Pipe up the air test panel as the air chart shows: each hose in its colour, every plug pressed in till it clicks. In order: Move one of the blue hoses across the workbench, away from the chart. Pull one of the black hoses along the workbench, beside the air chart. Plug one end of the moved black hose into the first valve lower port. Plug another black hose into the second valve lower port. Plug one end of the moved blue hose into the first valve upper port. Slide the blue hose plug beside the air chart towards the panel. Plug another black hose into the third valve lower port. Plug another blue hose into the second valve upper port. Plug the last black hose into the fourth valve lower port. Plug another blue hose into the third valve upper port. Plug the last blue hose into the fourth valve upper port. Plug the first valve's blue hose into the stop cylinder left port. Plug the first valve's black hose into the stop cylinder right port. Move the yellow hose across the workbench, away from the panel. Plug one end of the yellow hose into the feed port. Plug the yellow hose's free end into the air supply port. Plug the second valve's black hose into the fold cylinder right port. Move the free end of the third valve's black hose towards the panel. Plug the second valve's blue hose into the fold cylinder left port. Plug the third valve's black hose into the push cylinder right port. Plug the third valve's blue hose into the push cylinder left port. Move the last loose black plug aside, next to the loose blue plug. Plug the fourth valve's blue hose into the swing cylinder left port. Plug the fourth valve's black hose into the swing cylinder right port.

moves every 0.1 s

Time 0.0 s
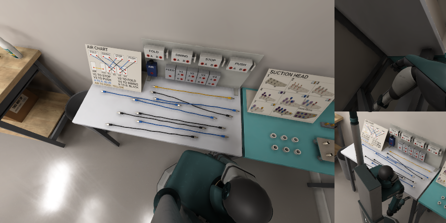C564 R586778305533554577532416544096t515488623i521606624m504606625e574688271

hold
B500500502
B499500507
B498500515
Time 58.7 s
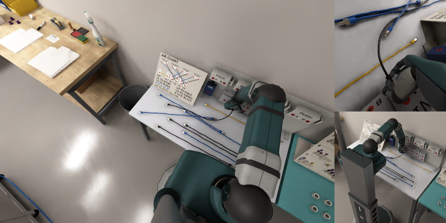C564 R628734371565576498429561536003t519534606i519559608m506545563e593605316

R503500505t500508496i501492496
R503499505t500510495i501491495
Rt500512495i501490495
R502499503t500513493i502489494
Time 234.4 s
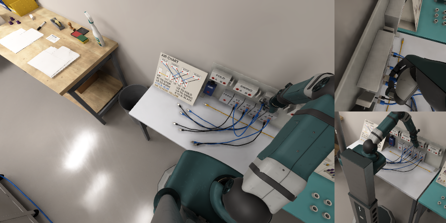C564 R651691359481572567555564447000t512536605i518558608m507545562e605568295

hold
R504499507
R505498507
R505498507
R504498506
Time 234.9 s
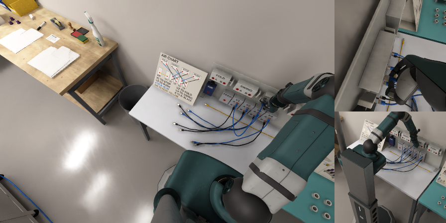C564 R651691359481572567556564447000t512536605i518558608m507545562e605568295

hold
hold
R504498506
R505498507t506512495i504484489
hold
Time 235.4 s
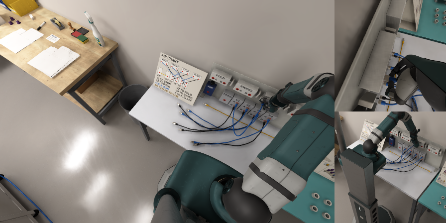C564 R651691360481572567555564447000t512536605i518558608m507545562e606568295

R505498508
hold
Rt507514494i503485492
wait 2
R503499503
R501500500
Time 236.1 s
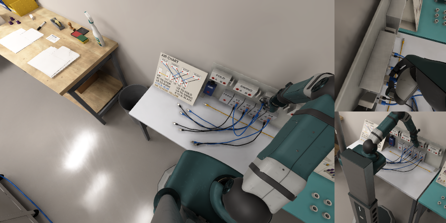C564 R651691360481572567556564447000t512536605i519558608m507545562e606568295

R499500498
R498501497500500500500t505511495i502489494
Rt501504498i500496498
Rt499499500i500501500
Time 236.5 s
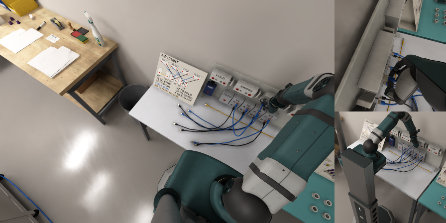C564 R651691359481572567556564447001t513535606i519558608m507545562e605567294

R499500498t499497500i499503500
Rt499495500i500505499
Rt501493500i499509499m500499505
Rt503494501i499507499m500499506
